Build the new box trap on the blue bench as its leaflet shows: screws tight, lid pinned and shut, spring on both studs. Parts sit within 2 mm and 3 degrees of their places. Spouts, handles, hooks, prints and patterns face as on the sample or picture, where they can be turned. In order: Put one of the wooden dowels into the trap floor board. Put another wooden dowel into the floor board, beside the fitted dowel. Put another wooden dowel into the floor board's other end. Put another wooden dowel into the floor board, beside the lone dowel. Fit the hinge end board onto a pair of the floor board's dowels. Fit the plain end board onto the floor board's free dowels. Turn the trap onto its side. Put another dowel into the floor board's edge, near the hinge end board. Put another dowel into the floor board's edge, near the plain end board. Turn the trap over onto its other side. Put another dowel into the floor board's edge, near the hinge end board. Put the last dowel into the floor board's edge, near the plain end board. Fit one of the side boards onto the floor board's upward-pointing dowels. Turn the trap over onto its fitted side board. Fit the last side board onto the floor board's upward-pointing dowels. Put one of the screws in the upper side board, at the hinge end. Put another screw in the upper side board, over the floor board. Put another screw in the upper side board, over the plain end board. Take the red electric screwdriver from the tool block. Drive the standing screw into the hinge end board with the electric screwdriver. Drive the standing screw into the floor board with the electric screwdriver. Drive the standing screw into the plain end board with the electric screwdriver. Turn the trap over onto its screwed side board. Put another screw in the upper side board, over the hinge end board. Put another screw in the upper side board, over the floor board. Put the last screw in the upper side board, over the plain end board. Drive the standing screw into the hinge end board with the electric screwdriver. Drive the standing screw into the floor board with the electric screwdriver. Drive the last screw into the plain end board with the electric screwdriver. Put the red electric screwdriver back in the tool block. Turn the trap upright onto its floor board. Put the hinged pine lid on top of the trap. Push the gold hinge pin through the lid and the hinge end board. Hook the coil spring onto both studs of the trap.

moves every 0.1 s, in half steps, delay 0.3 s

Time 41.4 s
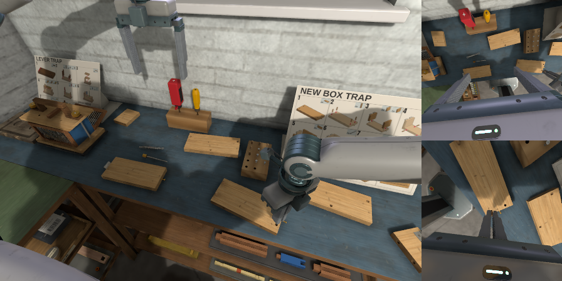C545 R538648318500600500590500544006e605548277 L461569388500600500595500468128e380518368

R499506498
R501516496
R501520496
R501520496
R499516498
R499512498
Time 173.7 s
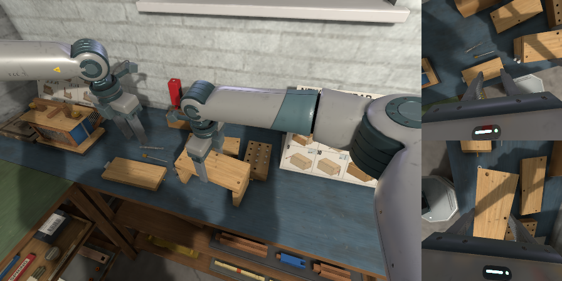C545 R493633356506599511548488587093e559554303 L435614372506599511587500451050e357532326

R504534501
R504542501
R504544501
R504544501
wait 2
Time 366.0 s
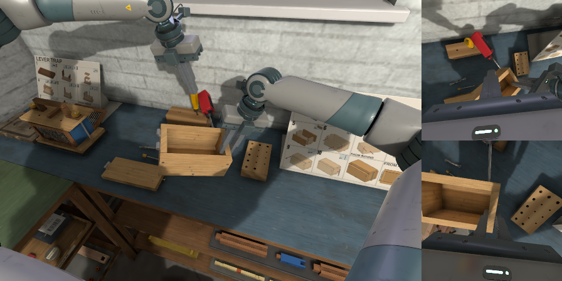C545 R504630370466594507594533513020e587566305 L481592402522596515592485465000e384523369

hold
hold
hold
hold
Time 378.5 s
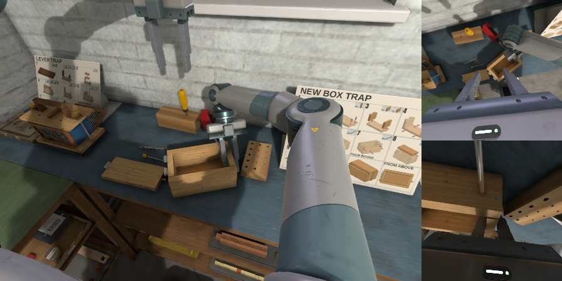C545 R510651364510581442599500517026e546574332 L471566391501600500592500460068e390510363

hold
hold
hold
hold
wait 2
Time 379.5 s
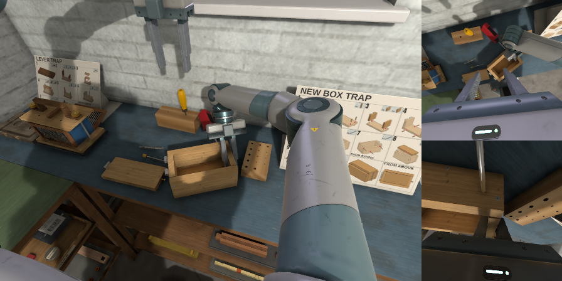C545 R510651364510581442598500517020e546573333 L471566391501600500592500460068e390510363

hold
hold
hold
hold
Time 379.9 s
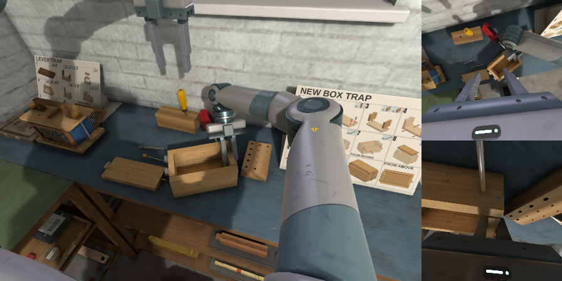C545 R510651364510581442599500517020e546573333 L471566391501600500592500460068e390510363

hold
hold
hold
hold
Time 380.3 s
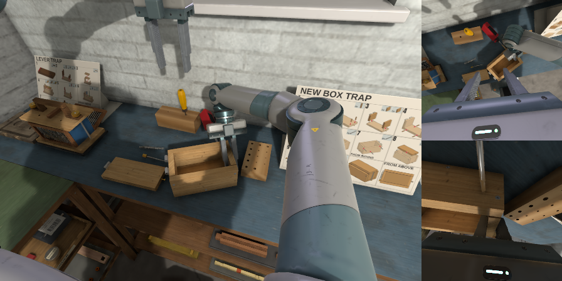C545 R510651364510581442599500517020e546573332 L471566391501600500592500460068e390510363

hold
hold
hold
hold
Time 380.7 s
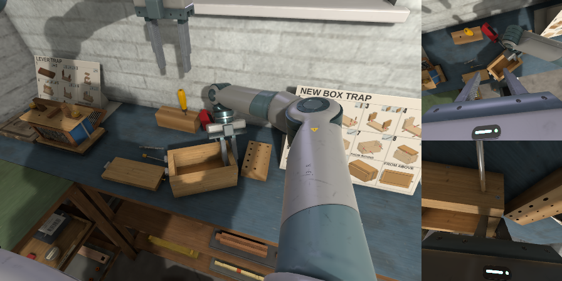C545 R510651364510581442598500517020e546573333 L471566391501600500592500460068e390510363

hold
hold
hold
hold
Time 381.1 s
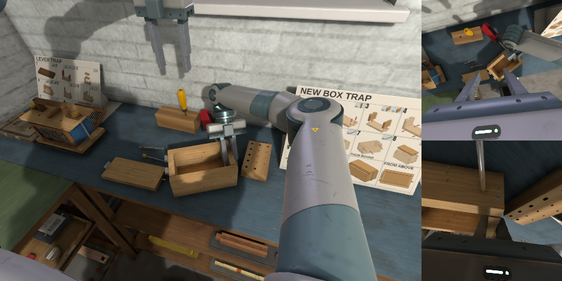C545 R510651364510581442599500517020e547573332 L471566391501600500592500460068e390510363

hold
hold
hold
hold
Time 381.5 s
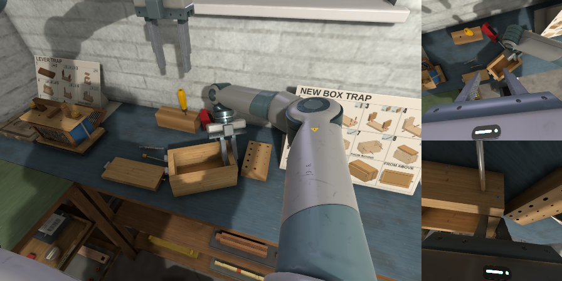C545 R510651364510581442599500517020e546573332 L471566391501600500592500460068e390510363

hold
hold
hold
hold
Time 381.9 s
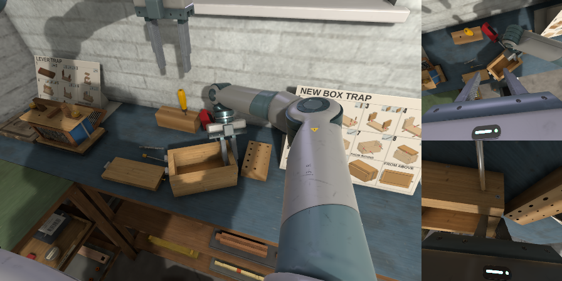C545 R510651364510581442599500517019e546573333 L471566391501600500592500460068e390510363

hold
R501498496503502501500
R501494496507502502500
R501486496515502501500
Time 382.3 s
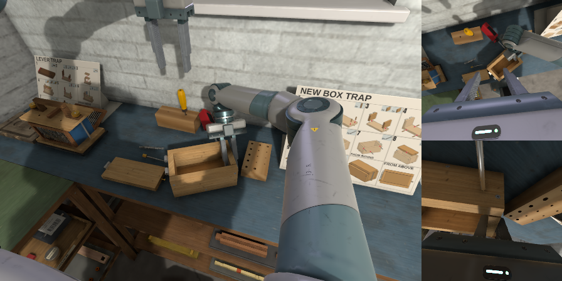C545 R510651364510581442598500517019e546573333 L471566391501600500592500460068e390510363

R499478496525506504500
R499470503535506505500
R498466507543506509500
R498470518549500513500
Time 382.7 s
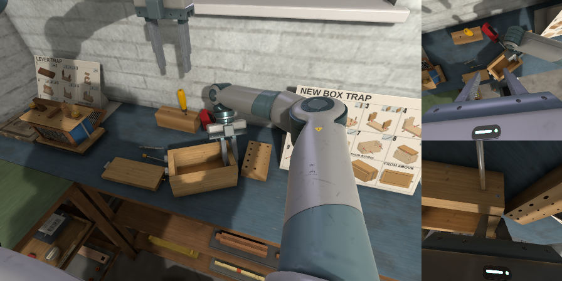C545 R510650363510582444599500516019e548573332 L471567391501600500592499460068e390510363

R498474530550496517500
R499478540553492520500e573470454
R500478544557488519500e571474453
R500476544559486518500e573484448
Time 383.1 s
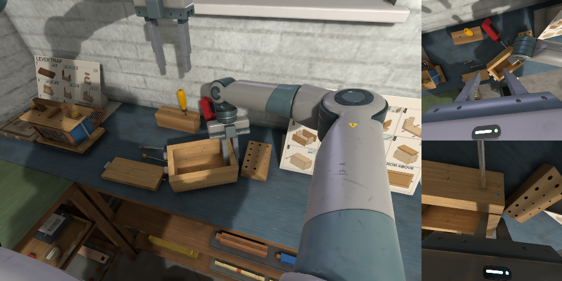C545 R510647365507593465599497514020e559566327 L471566391501600500592499460068e390510362

R498476543558486516500e571496447
R496480544556486521500e570514445
R493488549554484522500e566524444 Le509504503
R492496551553480526500
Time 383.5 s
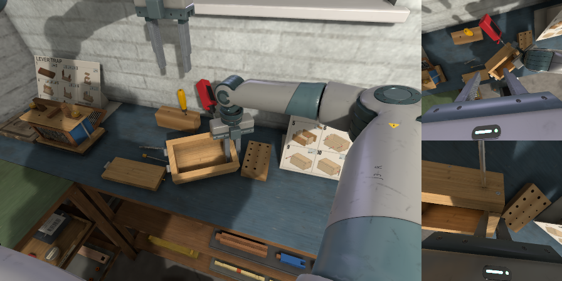C545 R511645373503600496598498520019e570561320 L471566391501600500592500460068e390510363

R491502554551480527500
R491502556555478526500
R489502554555478526500
R488502553557478525500
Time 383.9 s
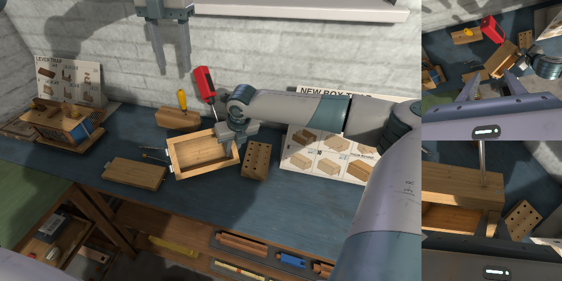C545 R510644380493597522596500527019e580563312 L471566391501600500592500460068e390510363

R489502550554480524500
R491508541546484524500
R490510533543488521500
R491516522532490519500
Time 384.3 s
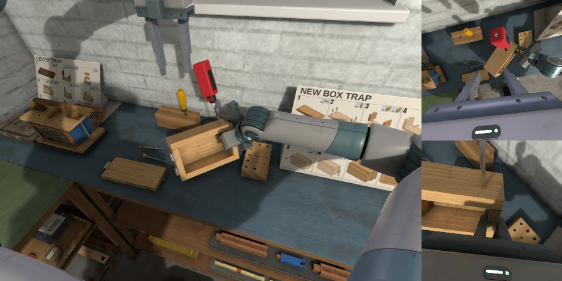C545 R509646391476581553591500541019e588574303 L471566391501600500592500460068e390510363

R491518511521492518500
R496514508515496514500
R498518501507498508500
R496516495
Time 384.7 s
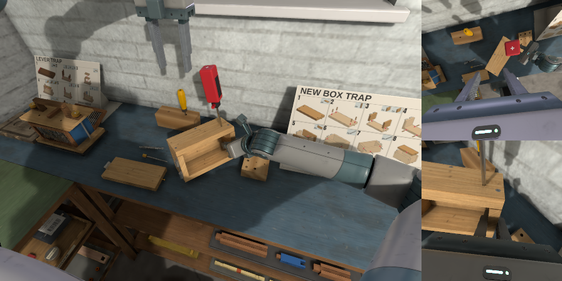C545 R507649397464564568588498548019e592588294 L471566391501600500592500460068e390510363

R497508497
hold
hold
hold
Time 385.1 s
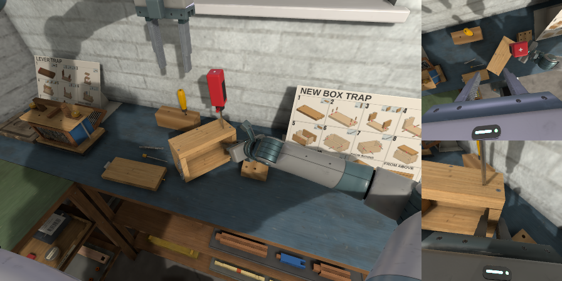C545 R507651398460558571587500549020e593594291 L471566390501600500592500460068e390510363

L497498499
hold
hold
hold
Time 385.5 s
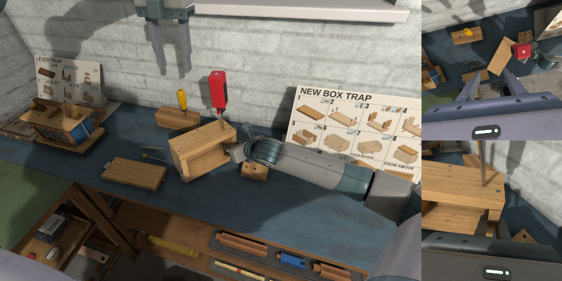C545 R507651398460558571587500549019e593595291 L471566391501600500592500460068e390510363

hold
hold
L507498496
R499500498503500501500 L521498495
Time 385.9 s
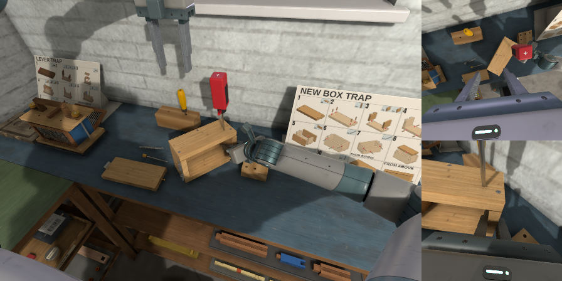C545 R507652398460558571587500549019e593595290 L471566391501600500592500460068e390510363

R499500496505500503500 L547500490
R501502496508500504500 L571502486501500497500e567500498
R501500496506500504500 L598502484503500495500e589500495
R501500496506500504500 L614502481502500493500e603504493
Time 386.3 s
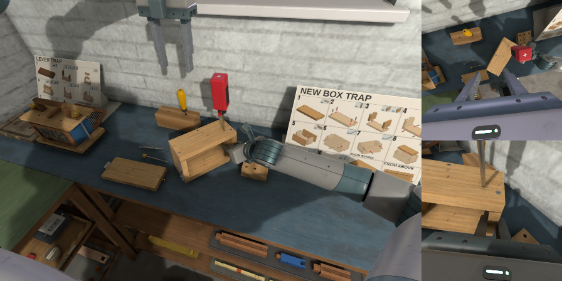C545 R507652398460558571587500549020e593595290 L473566391501600500592500460068e392510363

L614504483502500493500e605510492
R499502496 L602504484
L576502489503500495500
L550500492
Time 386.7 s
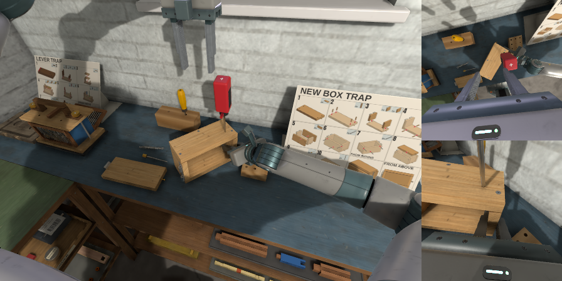C545 R507652397459554573587501549019e593598288 L489567388503600501592498460068e404509362

L523498494
hold
hold
hold
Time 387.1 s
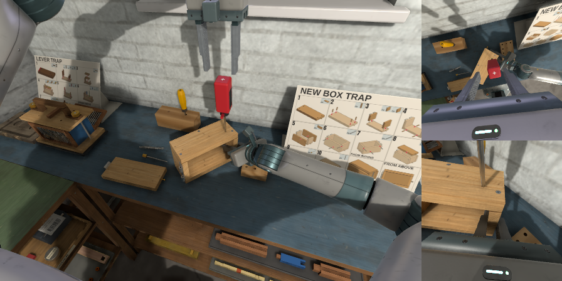C545 R508652397458554573587501549019e593599288 L503568387505600502592496460068e417511360

hold
hold
hold
hold
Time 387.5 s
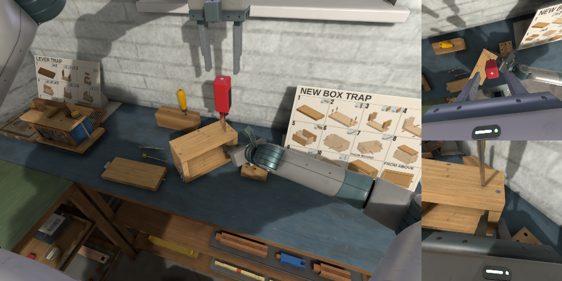C545 R508652397459554573587501549019e593599288 L503568386505600502592496460068e418511360

L493496498
hold
hold
hold
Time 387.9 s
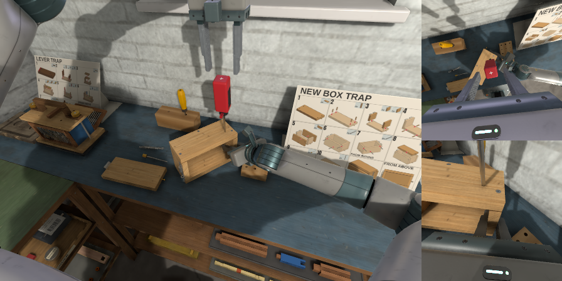C545 R508652397459555573587501549019e593598288 L503568386505600502592496460068e418511360

hold
hold
hold
hold
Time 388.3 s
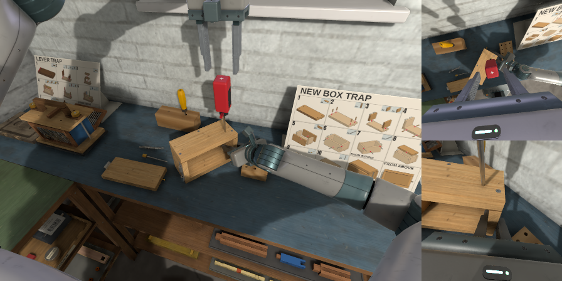C545 R508653397459555573587501549019e593599288 L503567386505600502592496460068e418511360

hold
hold
hold
L496508495502500499500
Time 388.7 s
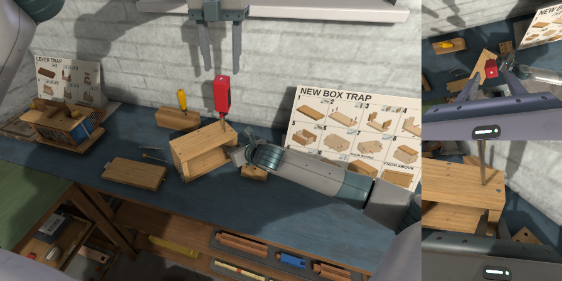C545 R508653397459554573587500549019e593599288 L503567386505600502592496460068e418511360

L496522493504500499500
L497544492506500500500
L498560494506500498500
L499572498
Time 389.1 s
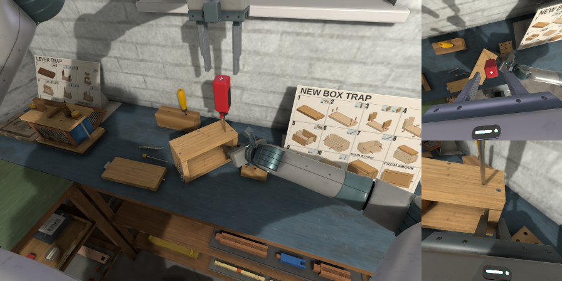C545 R508653397459554573587501549019e593599288 L503568386505600502592496460068e418511360

L500576500502500499500e500534519
L501578502e506534517
L503578501
L503578501
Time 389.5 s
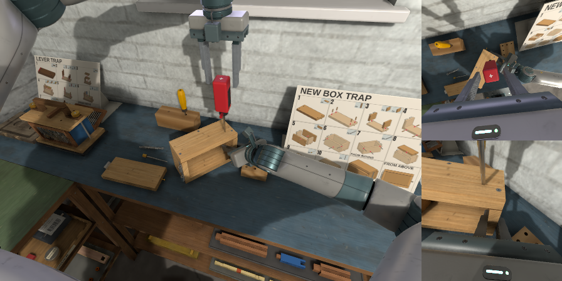C545 R508653397458554573587500549019e593599288 L503578386506600505591497460068e416513362

L501574502
L501562502
L498546501
L498526501
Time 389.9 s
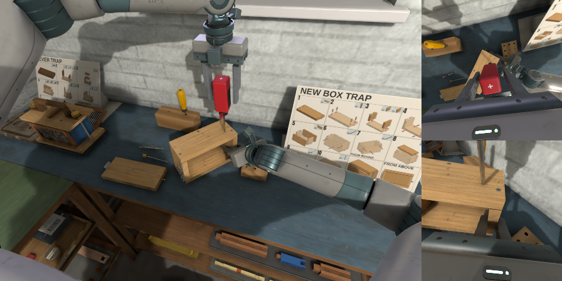C545 R508653397458554573587500549019e593599288 L504592386506600505591497460068e416519365

hold
hold
L497498497500500500460
L497498497500500500460
